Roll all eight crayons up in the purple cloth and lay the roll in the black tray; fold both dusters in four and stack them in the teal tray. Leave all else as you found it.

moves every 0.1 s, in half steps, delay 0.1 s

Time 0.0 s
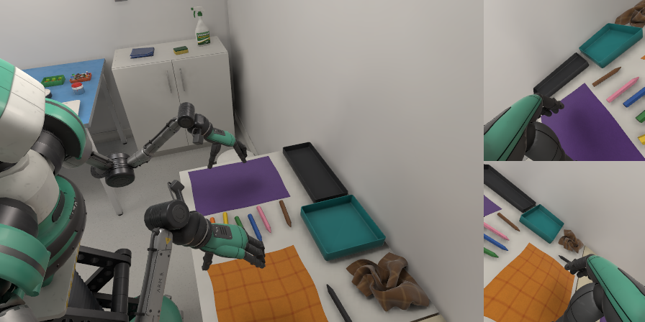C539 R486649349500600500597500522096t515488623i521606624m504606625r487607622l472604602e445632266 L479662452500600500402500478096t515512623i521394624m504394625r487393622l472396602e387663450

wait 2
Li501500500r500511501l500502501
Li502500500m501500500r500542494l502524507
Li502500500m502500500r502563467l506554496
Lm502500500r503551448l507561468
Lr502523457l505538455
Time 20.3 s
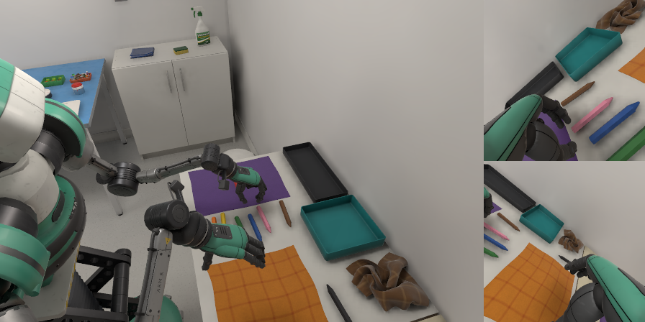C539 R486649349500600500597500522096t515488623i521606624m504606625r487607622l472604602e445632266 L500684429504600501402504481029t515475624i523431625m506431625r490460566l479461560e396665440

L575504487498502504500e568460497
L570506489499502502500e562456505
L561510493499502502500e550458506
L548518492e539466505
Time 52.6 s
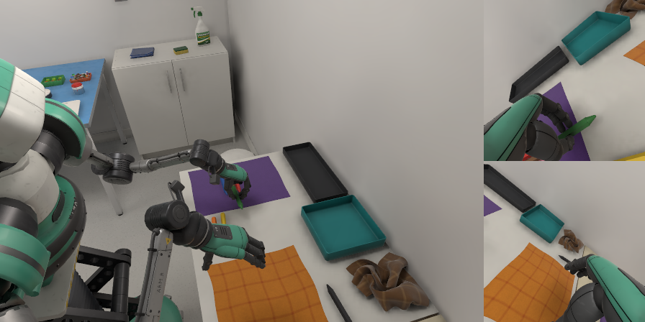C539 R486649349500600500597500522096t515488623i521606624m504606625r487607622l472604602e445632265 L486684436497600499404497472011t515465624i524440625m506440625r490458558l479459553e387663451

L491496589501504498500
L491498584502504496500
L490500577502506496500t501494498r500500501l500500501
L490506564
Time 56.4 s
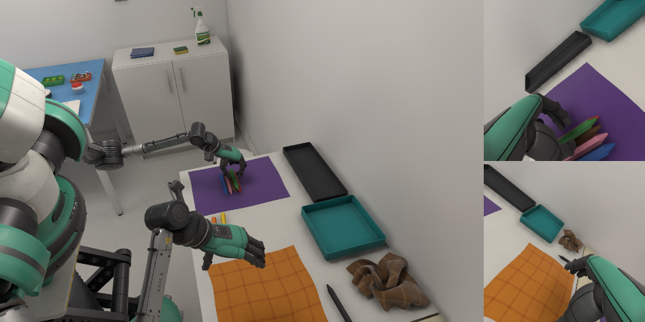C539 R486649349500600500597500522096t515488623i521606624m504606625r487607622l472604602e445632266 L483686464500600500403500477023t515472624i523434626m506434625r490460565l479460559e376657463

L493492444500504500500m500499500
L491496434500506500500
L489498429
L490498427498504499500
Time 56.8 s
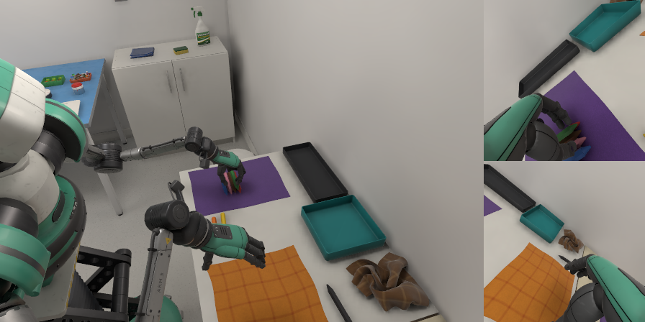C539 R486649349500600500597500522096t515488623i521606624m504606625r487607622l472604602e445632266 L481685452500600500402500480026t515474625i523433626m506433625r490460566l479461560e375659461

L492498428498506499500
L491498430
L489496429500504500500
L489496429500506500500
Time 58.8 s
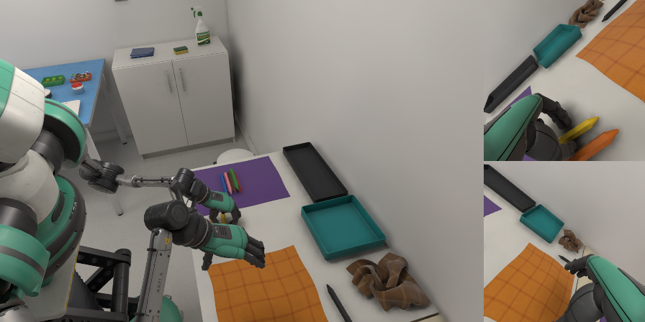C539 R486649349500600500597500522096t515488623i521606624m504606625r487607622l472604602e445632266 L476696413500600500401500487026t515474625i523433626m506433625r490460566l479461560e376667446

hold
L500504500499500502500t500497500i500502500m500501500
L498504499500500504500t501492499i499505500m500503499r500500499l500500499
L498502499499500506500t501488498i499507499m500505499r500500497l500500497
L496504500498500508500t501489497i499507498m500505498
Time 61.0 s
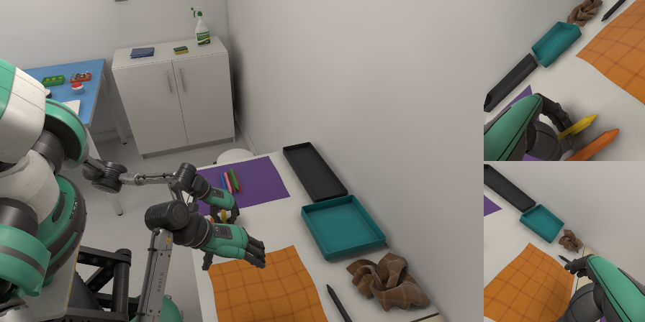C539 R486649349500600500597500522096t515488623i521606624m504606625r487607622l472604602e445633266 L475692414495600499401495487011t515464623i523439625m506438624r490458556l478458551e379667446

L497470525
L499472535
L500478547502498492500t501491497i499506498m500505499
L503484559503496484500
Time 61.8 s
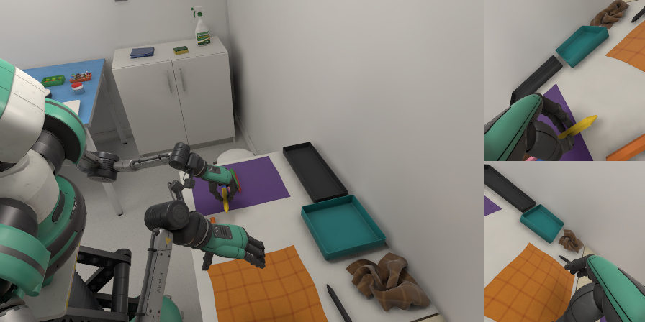C539 R486649349500600500597500522096t515488623i521606624m504606625r487607622l472604602e445632266 L476683431506600501401506484011t515465624i524440625m506439625r490457557l478459551e371662456

L506494576505496480500
L506494576504494482500
L504498571502494481500
L501502563504494482500
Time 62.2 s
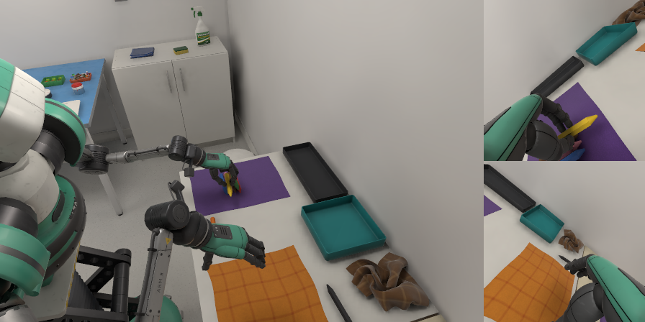C539 R486649349500600500597500522096t515488623i521606624m504606625r487607622l472604602e445632265 L478682451522598505405522480010t515465624i524440626m506439625r490458559l479459553e363659460

L501508549503496488500
L501514536
L498518523
L497520516
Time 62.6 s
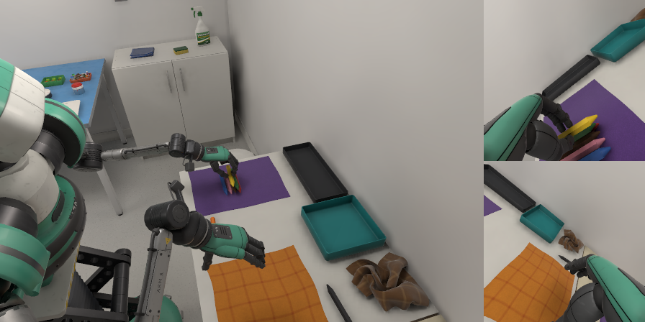C539 R486649349500600500597500522096t515488623i521606624m504606625r487607622l472604602e445632265 L479683462530595507407531478010t515465624i524440626m506439625r490458559l478459553e358657462

L497520507
L498518504
L499516502
L499514502
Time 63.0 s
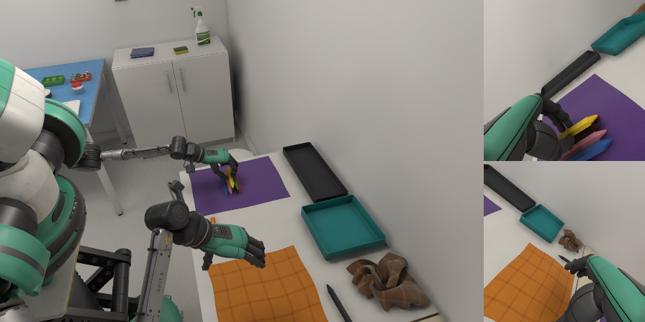C539 R486649349500600500597500522096t515488623i521606624m504606625r487607622l472604602e445632266 L479687464530595507407531478010t515465624i524440626m506439625r490458559l478459553e357657461

L500510500
hold
hold
hold
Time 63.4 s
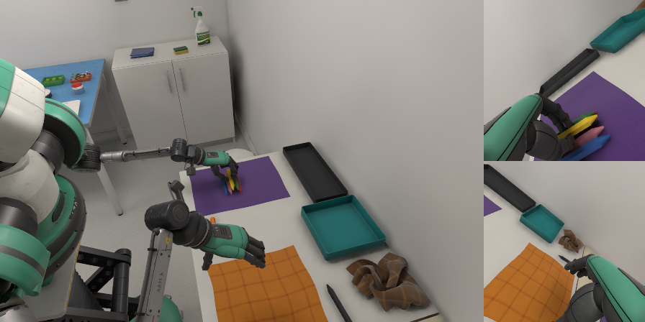C539 R486649349500600500597500522096t515488623i521606624m504606625r487607622l472604602e445632266 L479690464530595507407531478010t515465624i524440626m506439625r490458559l478459553e356657461

hold
Lt502494499r500500501l500500501
Lt501498500i500502500m500501500
Lt500501500i500499500m500499500r500500499l500500499
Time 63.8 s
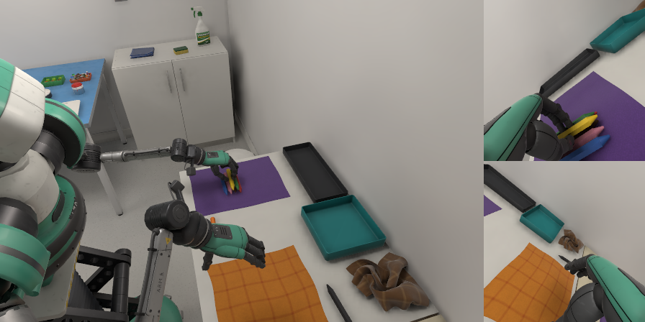C539 R486649349500600500597500522096t515488623i521606624m504606625r487607622l472604602e445632266 L479690464530595507407531478010t515465624i524440626m506439625r490458559l478459553e356657461

Lr500500499l500500499
Lt499502500i500498500m500498500
Lt499504500i500495500m500496500r500500501l501500501
Lt500506500i500495500m500495500r500500502
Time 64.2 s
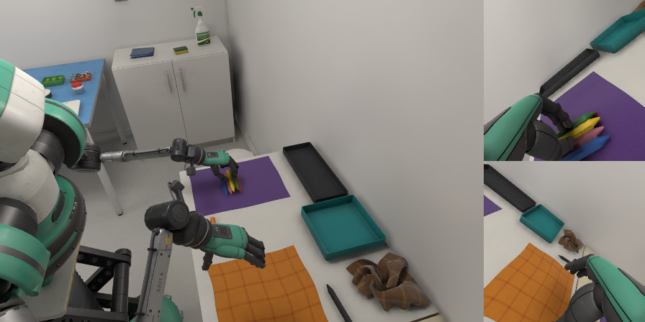C539 R486649349500600500597500522096t515488623i521606624m504606625r487607622l472604602e445632266 L479690464530595507407531478013t516466624i524439626m506438625r490458558l478459553e356657461

Lt500505500l500500502
Lr500500502
Lr500500502l500500502
Lr500500502
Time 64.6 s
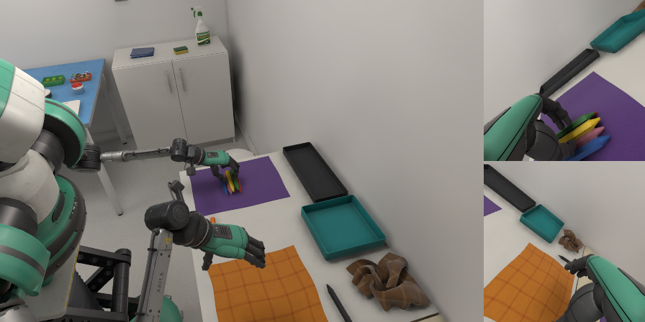C539 R486649349500600500597500522096t515488623i521606624m504606625r487607622l472604602e445632266 L479690464530595507407531478024t515472624i524434626m506433625r490458561l478460555e356657461

Lr500500502l500500502
Lr500500502
Lr500500502l500500502
hold
L500498500r500501501
L500490500r500501501
L498480499l501501501
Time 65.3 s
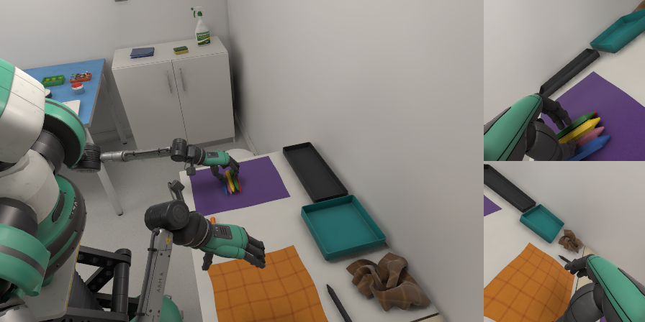C539 R486649349500600500597500522096t515488623i521606624m504606625r487607622l472604602e445632266 L479690464530595507407531478024t515472624i524434626m506433625r490459564l478460558e356657461

L498476495r500501501
L496480485t500502500i500498500m500499500
L495484469498502504500t500503500i500497500m500498500
L492490452498502510500m500498500
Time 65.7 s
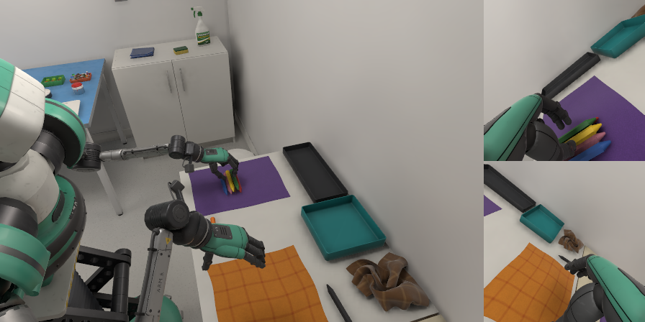C539 R486649349500600500597500522096t515488623i521606624m504606625r487607622l472604602e445632266 L478685462530595507407530478025t515473624i524433626m506433625r490460566l479461559e356657461

L491492438498502513500
L489496429498502514500
L487498425496502514500
L487498425496502514500
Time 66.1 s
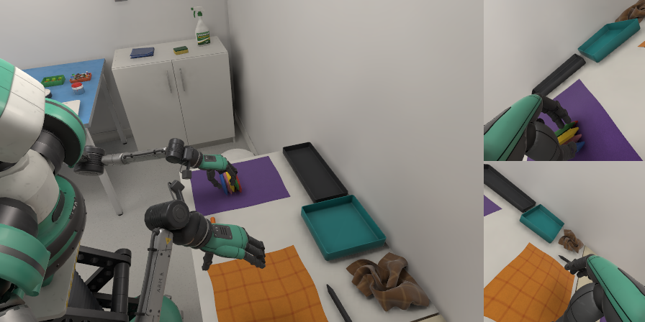C539 R486649349500600500597500522096t515488623i521606624m504606625r487607622l472604602e445632266 L476684448521598505405521479029t515475624i524431626m506431625r490460566l479461559e360659459

L487500425498502514500
L488498423498502514500
L488498423496502514500
L487500425496504514500
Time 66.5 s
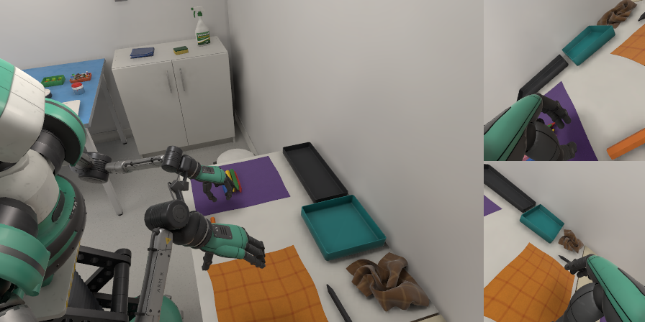C539 R486649349500600500597500522096t515488623i521606624m504606625r487607622l472604602e445632266 L472684431511599502403511480029t515475624i524431626m506431625r490460566l479461559e365663454

L487502430496504514500
L490504433496502514500
L491512445498502510500
L492520456
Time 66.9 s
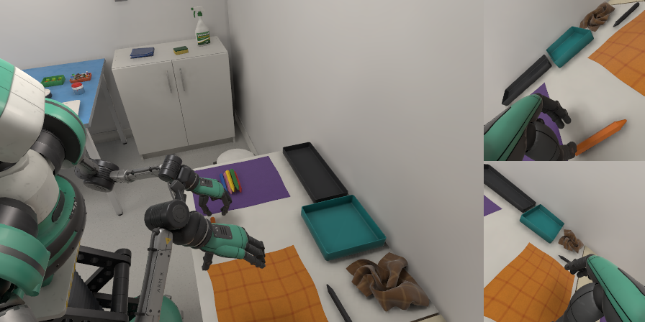C539 R486649349500600500597500522096t515488623i521606624m504606625r487607622l472604602e445632266 L469685416501600500402501482029t515475624i524431626m506431625r490460566l479461559e372667447

L493524468
L493526477
L496526485
L498522490
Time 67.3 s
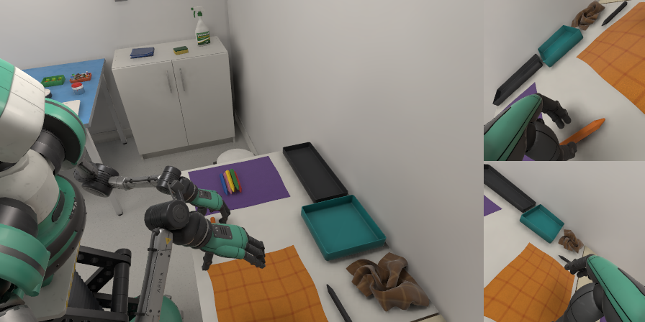C539 R486649349500600500597500522096t515488623i521606624m504606625r487607622l472604602e445632266 L468690410500600500402500482029t515475624i524431626m506431625r490460566l479461559e371669444

L498518495
L498516499
L499516502
L500514500
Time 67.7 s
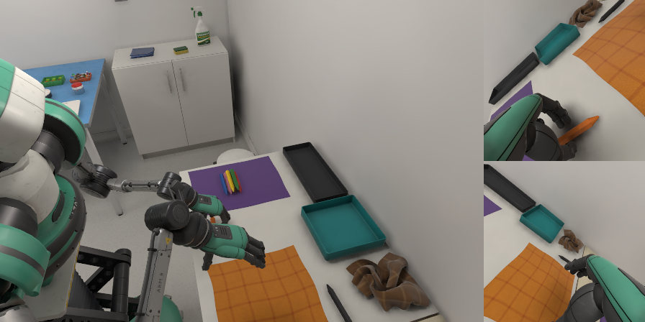C539 R486649349500600500597500522096t515488623i521606624m504606625r487607622l472604602e445632266 L467695409500600500402500482029t515475624i524431626m506431625r490460566l479461559e370669443

L500510500
L500504500
hold
hold
L500502500500500504500t500495500i500504500m500504500
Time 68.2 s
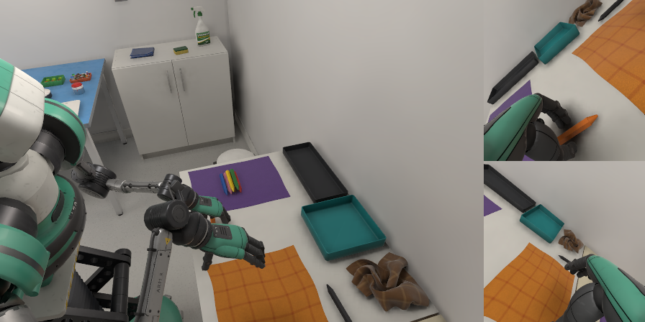C539 R486649349500600500597500522096t515488623i521606624m504606625r487607622l472604602e445632266 L468696409500600500402500482029t515475624i523431626m506431625r490460566l479461559e369669443

L500502500499500506500t500496499i500502499m500502499
L500502500499500506500t501492499i500505499m500504499r500499498l500500498
L500502500499500506500t501489497i499507498m500505498r500500497l501500497
L500502500499500506500t501491498r500500497
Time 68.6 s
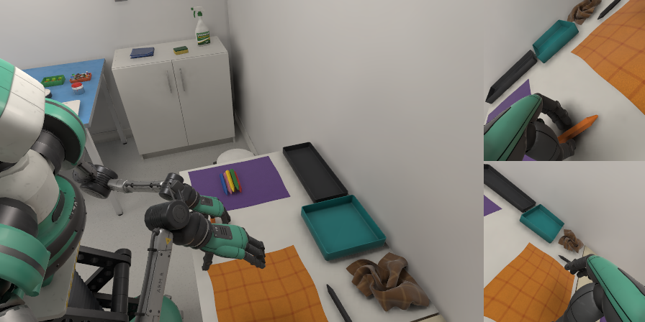C539 R486649349500600500597500522096t515488623i521606624m504606625r487607622l472604602e445632266 L468696409498600499402498482023t515472624i524433625m506434625r490460566l479461559e371669442

Lm500503499r500500497l501499498
Lt500496499r500500497l501500498
Li500503500m500502500l500500498
Lt500495499m500503500r500500497l500500498
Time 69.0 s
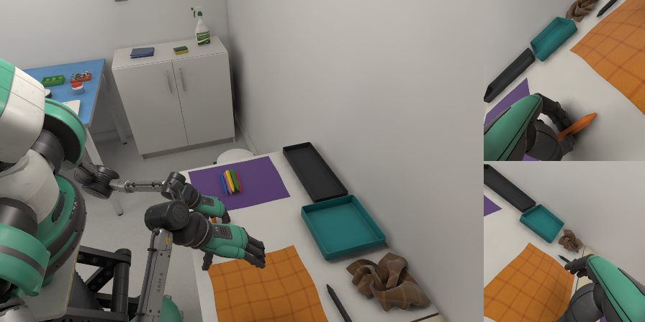C539 R486649349500600500597500522096t515488623i521606624m504606625r487607622l472604602e445632266 L468696409495600499402495482013t516465622i523438624m506437624r490460562l479460556e372669442

Ll500500498
Li500504499m500503499r500499497l500499498
Lt500494499m500504499l500499498
hold
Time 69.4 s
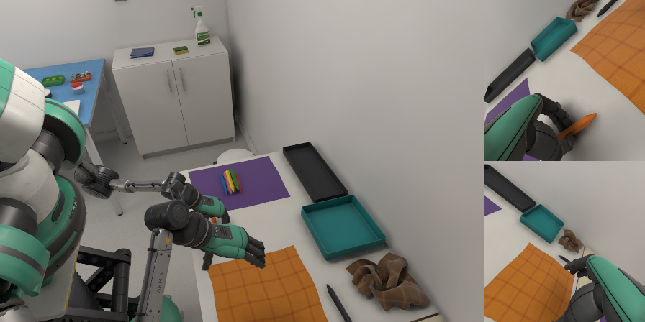C539 R486649349500600500597500522096t515488623i521606624m504606625r487607622l472604602e445632266 L468696409495600499402495482012t516465623i523438624m506438624r490459558l479460552e372669442

Lr500499499l500499499
L498500499t500493498i499505500
L500494500m499504499r500499499e503498508
L499486502i499505499r499499499
L498480504t501492497i500505498m500505498
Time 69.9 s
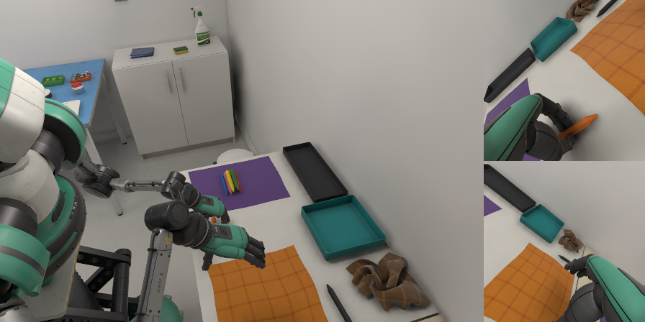C539 R486649349500600500597500522096t515488623i521606624m504606625r487607622l472604602e445632266 L468695409495600499402494482011t515465623i523439626m506439625r490458556l478458551e372669443

L498476504t501496499i500503499m500503499r500499500
L498472510r500500502l501501501
L499470517
L499470526t500495499r500501502l501501502
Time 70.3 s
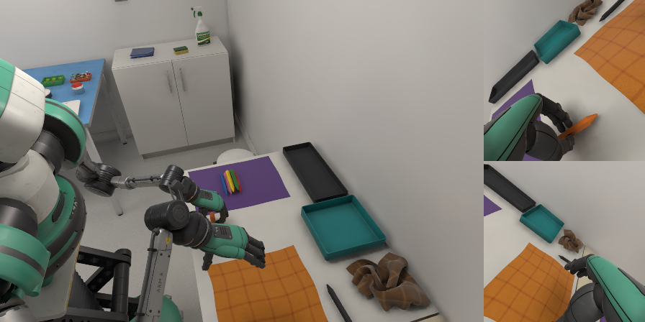C539 R486649349500600500597500522096t515488623i521606624m504606625r487607622l472604602e445632266 L467691410495600499402495482011t516465623i524439625m506440625r490458557l478459551e373669444

L499474535501500498500i500502499
L503478550502498492500t500497500i500502500m500502500l500500501
L507484565502498486500t499504502i501499501m500499501r500501507l500501507
L509488575504498482500t499501502i501501501m500502501
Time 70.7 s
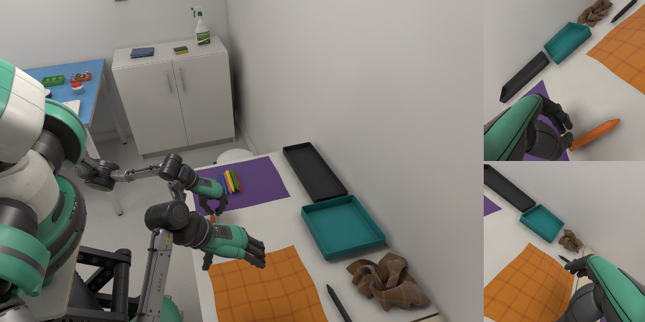C539 R486649349500600500597500522096t515488623i521606624m504606625r487607622l472604602e445632266 L467685418497600500402497482003t516460623i523443624m506442624r490459559l479460553e372667448

L513492581505496480500t499500501i500503500m500503501r500501506l500501505
L513494584505496480500t500496500i500505500r500500502
L508496559504498486500t500495500i500504500m500504500
Li500504500m500505500
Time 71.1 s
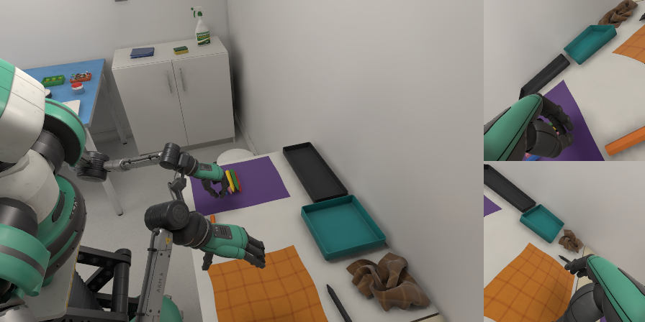C539 R486649349500600500597500522096t515488623i521606624m504606625r487607622l472604602e445632266 L471683437513599503403513480000t515460624i524446625m506445625r490460566l478461560e363663455

L501500503t500498499i499501499m500502499
Lt501493497i499504498m500504498r500500498l501500498
Lt501488495i499506498m500505497r500500497l501500497
Li499505499m500503499r500500498l501500498
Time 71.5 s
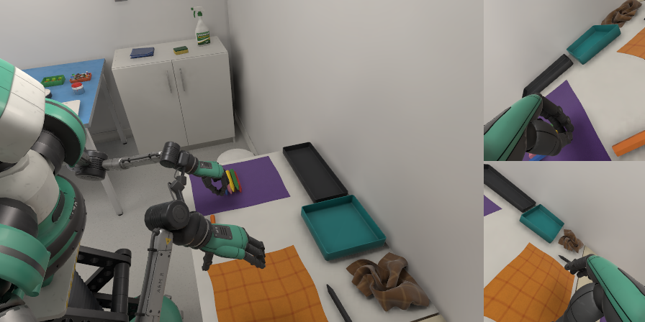C539 R486649349500600500597500522096t515488623i521606624m504606625r487607622l472604602e445632266 L471683438514599503403514480000t515457624i524448625m506448624r490460565l479461559e362662456

Lt500497499i500497501m499505496r500500499
Lt500515503i501480504m499511484
Lt498539504i497463503m499513466r500500501l500500501
Lt497545501i494459500m501506461r500500502
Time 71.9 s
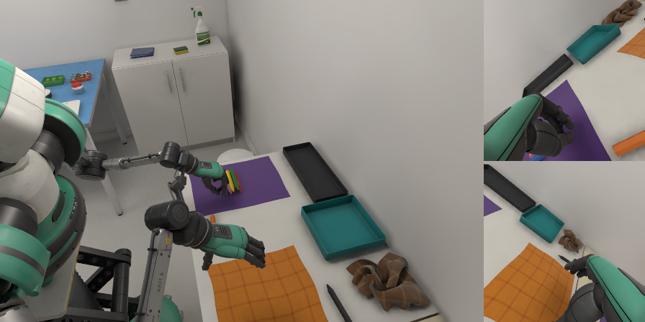C539 R486649349500600500597500522096t515488623i521606624m504606625r487607622l472604602e445632266 L471683438514599503403514480002t516464625i525436628m505456614r490460563l479461557e362662456

Lt501535498i494469496m501498471l500500502
Lt502523495i495481495r500500502
Li496490497
Lt500507498m500498496
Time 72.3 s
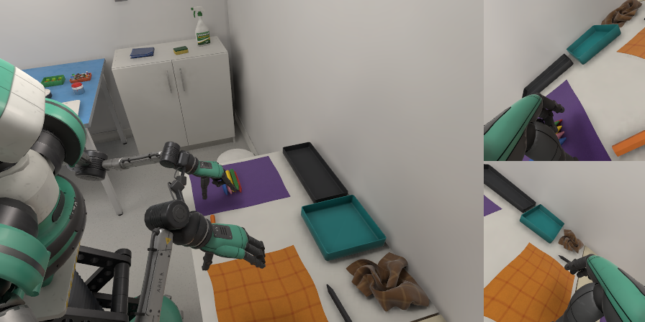C539 R486649349500600500597500522096t515488623i521606624m504606625r487607622l472604602e445632266 L471683438514599503403514480064t515508624i518399626m506458578r490460566l479461559e362662456

hold
hold
L498500486499502502500t500491502i500508502
L495502469497502505500t500486502i500514502
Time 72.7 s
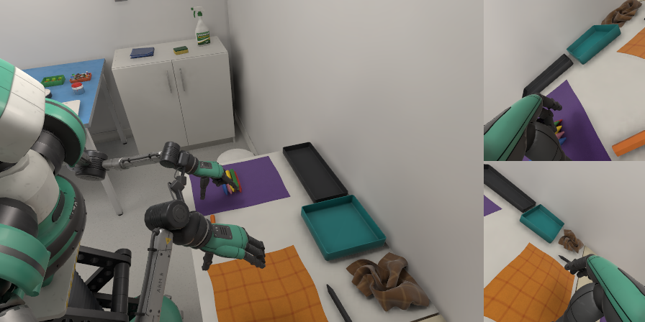C539 R486649349500600500597500522096t515488623i521606624m504606625r487607622l472604602e445632266 L471683438513599503403514480072t515512623i515395624m506456574r490460566l479461560e362662456

L494504462499502506500t500485499i500516497
L494504462499502506500t500489496i500511494
L494502462499502506500t500491490i500510486
L493502463497502505500t501489484i501511486
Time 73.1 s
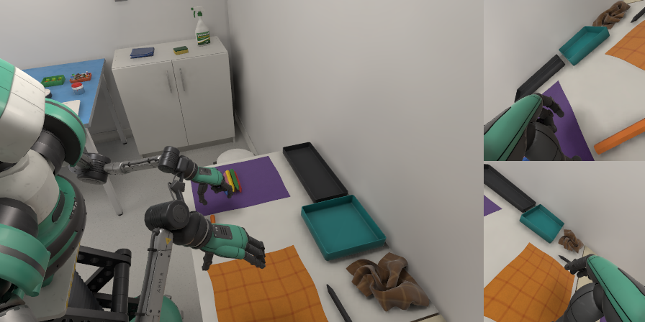C539 R486649349500600500597500522096t515488623i521606624m504606625r487607622l472604602e445632266 L470684431510600502402510481046t515495623i516413622m506456574r490460566l479461560e364664453

L495504464497502505500t501491486i501511489
L495504464499502506500t501489491i501510495
L496502463499502506500t501490497
L494502462499502506500t500498499m500500499r500500499
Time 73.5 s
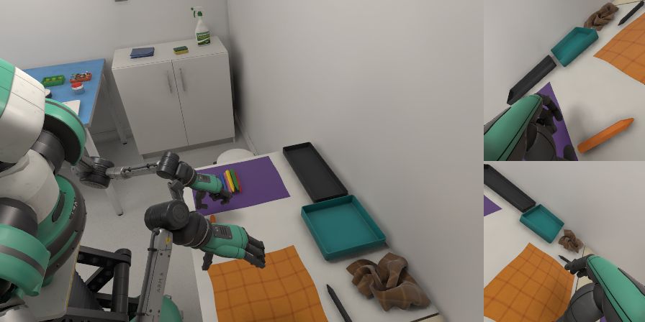C539 R486649349500600500597500522096t515488623i521606624m504606625r487607622l472604602e445632266 L468685422505600501402505483024t517481607i517428607m506456574r490460566l479461560e367666450

L494504466497502505500m500501500r499500500
L496506471497502505500t500499500i500502500
L497508479
L497508483499500502500t500497500
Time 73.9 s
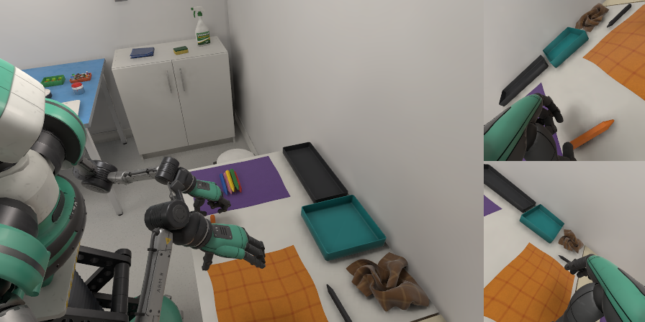C539 R486649349500600500597500522096t515488623i521606624m504606625r487607622l472604602e445632266 L467686415501600500401501484020t517478606i517431607m506457574r490460566l479461560e370667447

L498510490i500501500m500499500r501500500
L499510493t500497499i500504499m500499498r501499498l500500499
L498510495t500499500i500501500m500499500r501500500l501500500
L500510496t500497500i500502500m500500499r500500499l500500499
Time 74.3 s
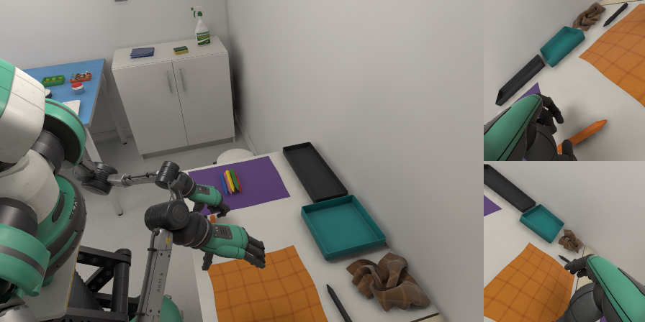C539 R486649349500600500597500522096t515488623i521606624m504606625r487607622l472604602e445632266 L467688413500600500401500484017t517476606i517433607m506456574r490460566l479461559e370668445

L499506497t500500501i499498501m500500501r500500501l500500501
Li500498500
L500500500i500498500
hold
L500500500
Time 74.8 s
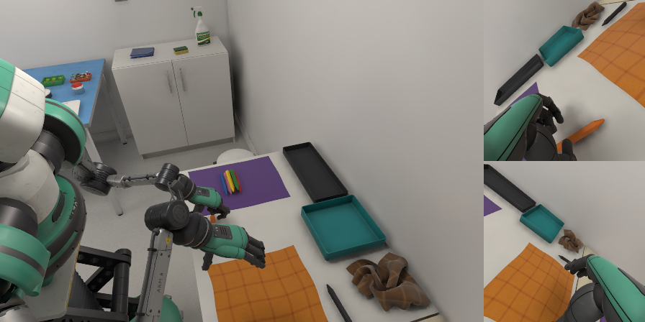C539 R486649349500600500597500522096t515488623i521606624m504606625r487607622l472604602e445632266 L467689412500600500401500484016t517475607i517432607m506456574r490460566l479461560e370668445

L500510500
L500522500500502500500
L500526500
L497526501500502500500
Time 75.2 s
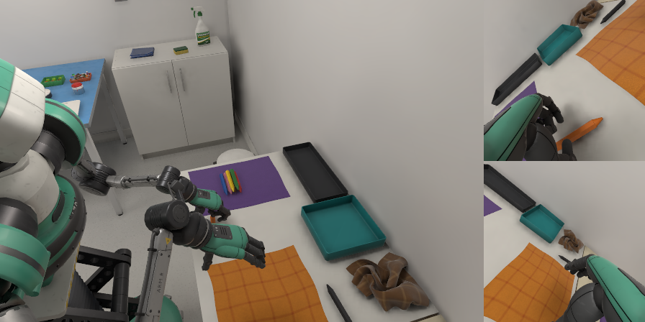C539 R486649349500600500597500522096t515488623i521606624m504606625r487607622l472604602e445632266 L467692412500600500401500485016t517475607i517431607m506456574r490460566l479461560e369668445

L497526501
L499526502
L500518500
L500510500
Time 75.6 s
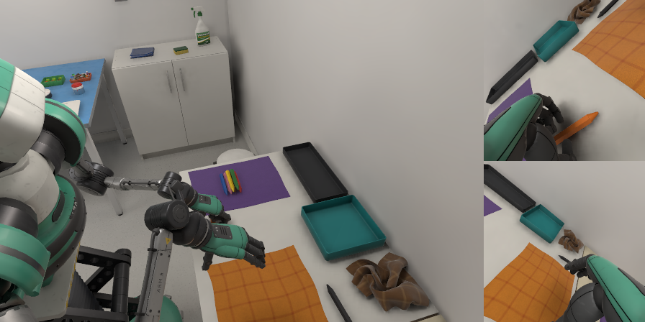C539 R486649349500600500597500522096t515488623i521606624m504606625r487607622l472604602e445632266 L466698412500600500401500485016t517475607i517431607m506456574r490460566l479461560e367668445

L500508500
L500510500
L500510500
L500508500500502500500
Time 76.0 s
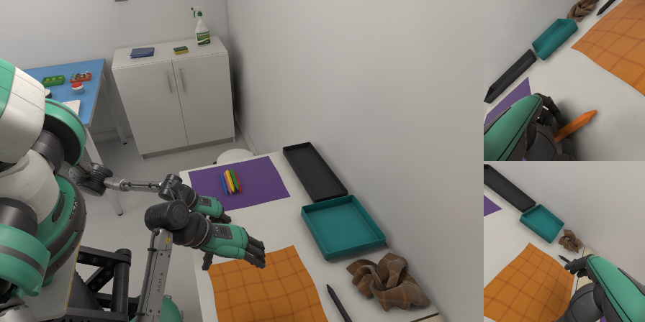C539 R486649349500600500597500522096t515488623i521606624m504606625r487607622l472604602e445632266 L467700412500600500401500485016t517475607i517431607m506456574r490460566l479461560e366668445

hold
hold
Lt501497500i500502501
Lt501495500i500504501
Li500505501
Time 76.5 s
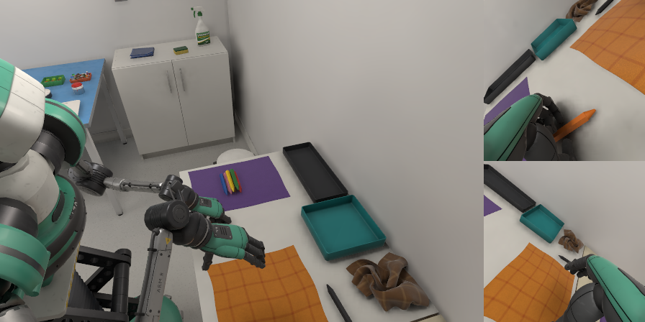C539 R486649349500600500597500522096t515488623i521606624m504606625r487607622l472604602e445632266 L467701412500600500401500486016t517475607i517432607m506456574r490460566l479461560e366668445

Li500505500
L498502499t500498500i501505500
Li501505500
Lt500498500i501505501
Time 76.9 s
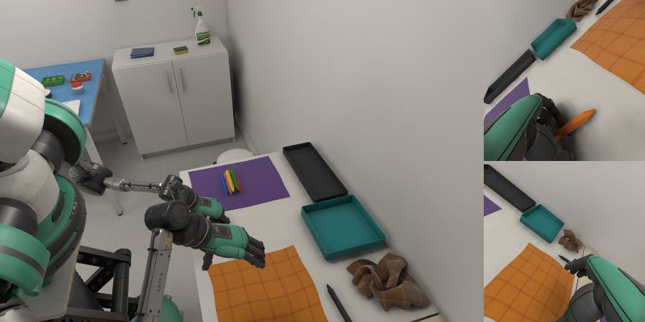C539 R486649349500600500597500522096t515488623i521606624m504606625r487607622l472604602e445632266 L467701412500600500401500486007t518469607i518438608m506456574r490460566l479461560e366668445

Lt500497500i500502500
Lt500499499i500501499l500500499
Lt500498498i500503498m500500497r500500497l500500497
Ll501500497
